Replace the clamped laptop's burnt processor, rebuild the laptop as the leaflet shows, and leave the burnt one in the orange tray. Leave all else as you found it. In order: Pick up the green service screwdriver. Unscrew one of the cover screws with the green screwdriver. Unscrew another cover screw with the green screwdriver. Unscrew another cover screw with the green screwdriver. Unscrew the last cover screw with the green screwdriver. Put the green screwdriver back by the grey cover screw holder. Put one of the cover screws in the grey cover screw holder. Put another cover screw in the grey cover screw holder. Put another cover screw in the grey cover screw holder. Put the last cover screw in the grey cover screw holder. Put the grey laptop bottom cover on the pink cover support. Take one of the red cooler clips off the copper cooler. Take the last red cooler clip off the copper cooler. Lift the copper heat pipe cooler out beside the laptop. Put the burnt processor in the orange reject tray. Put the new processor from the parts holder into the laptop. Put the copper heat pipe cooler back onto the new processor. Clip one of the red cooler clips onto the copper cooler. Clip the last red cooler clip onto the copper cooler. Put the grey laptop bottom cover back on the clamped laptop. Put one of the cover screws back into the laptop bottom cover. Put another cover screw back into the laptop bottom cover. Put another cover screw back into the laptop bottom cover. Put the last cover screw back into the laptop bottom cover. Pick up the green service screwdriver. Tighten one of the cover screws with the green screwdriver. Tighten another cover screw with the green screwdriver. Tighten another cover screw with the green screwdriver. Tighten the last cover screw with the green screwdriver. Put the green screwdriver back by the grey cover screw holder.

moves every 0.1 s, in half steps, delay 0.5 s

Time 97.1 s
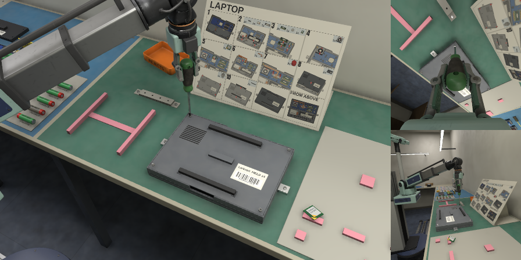C548 R487655443500600500584500554031e465604433

R496506500499330502500
R494506500499330502500
R496506498499332502500
R494506498500332500500
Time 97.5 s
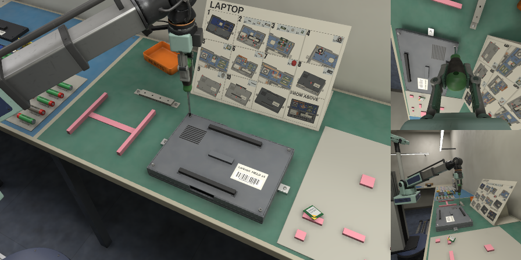C548 R487655443500600500511500599031e464604434

R497506497500332500500
R497506497500332500500
R500506496500332500500
R500506496500332500500
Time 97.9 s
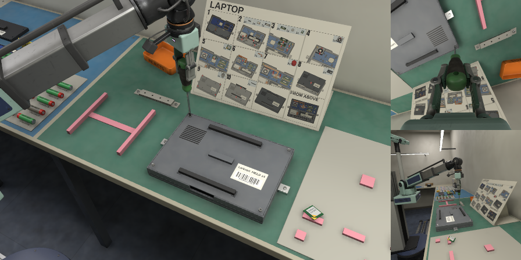C548 R486655444500600500429500571031e464604434

R502506494500330500500
R502506496500338500500
R502498496500380500500
R501492498500438500500
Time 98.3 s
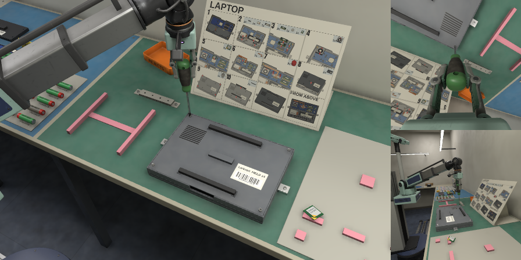C548 R485655443500600500401500490031e463604433

R500490500500518500500
R498490504500586500500
R498494506500634500500
R500498506500656500500
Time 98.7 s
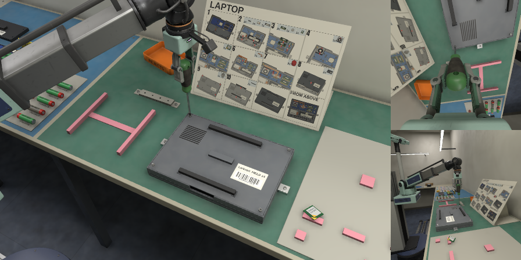C548 R485655442500600500437500422031e463604432

R500500504500662500500
R500500504500666500500
R502500505500666500500
R502500505500668500500
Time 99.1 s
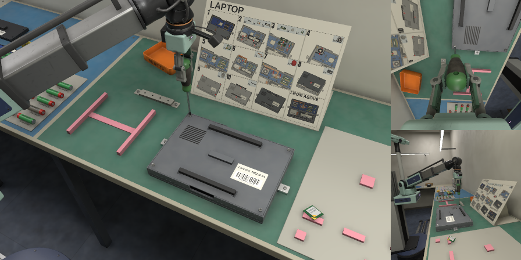C548 R485654442500600500455500411031e463603432

R505500504500668500500
R506500502500668500500
R506500502500668500500
R504498500500668500500
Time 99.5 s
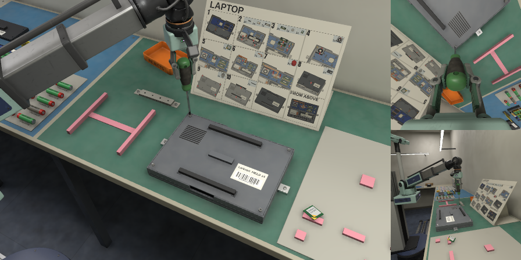C548 R485654443500600500403500474031e463603433

R504498500500668500500
R505498498500668500500
R503500497500666500500
R504500495500666500500
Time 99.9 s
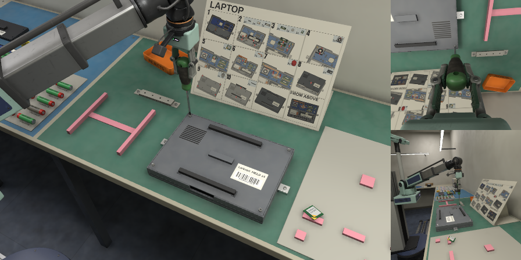C548 R486654444500600500419500559031e464603434

R502500494500668500500
R502500494500668500500
R500500496500668500500
R498500495500668500500
